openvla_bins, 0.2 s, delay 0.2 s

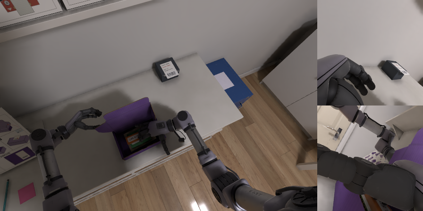R -61 176 804, -56 55 62, -81 -18 -56, 70, tips 120 -4 39, 24 80 125, 5 82 125, -14 80 122, -42 113 95. L -287 68 736, 90 9 42, 10 91 -41, 49, tips 15 -14 124, 23 -78 125, 5 -79 125, -14 -79 122, -35 -79 110. Base. Camera 1662, 0 -42 -91

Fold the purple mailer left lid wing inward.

128 128 128 128 128 128 178 128 128 128 128 128 128 128 128 128 128 129 128 128 128 128 131 139 123 136 125 130 131 128 128 128 128 128 128 128 128 128 128 128 128 128 128 128 128 128 128
